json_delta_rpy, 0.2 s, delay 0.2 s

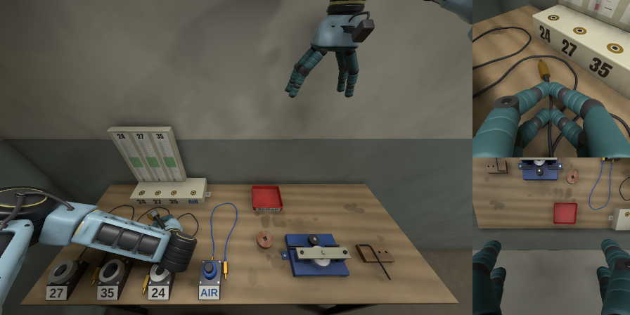R 532 -204 457, 0 0 -100, 0 100 0, 112, tips 19 -66 131, 19 66 131, -19 66 131, -19 -66 131. L 405 259 35, 58 57 -59, 70 -71 0, 0, tips 19 3 132, 19 -7 133, -19 -7 133, -19 4 132. Base. Camera 138 -1 582, 75 -1 -66, -1 -100 0

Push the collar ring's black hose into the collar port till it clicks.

{"left": {"grip": 0.06, "thumb": {"thumb_x": 0.0, "thumb_y": 19.5, "thumb_z": 4.6}, "index": {"index_x": 0.0, "index_y": -24.0, "index_z": 7.6}, "middle": {"middle_x": 0.0, "middle_y": -24.1, "middle_z": 7.8}, "ring": {"ring_x": 0.0, "ring_y": 24.1, "ring_z": 7.8}}}
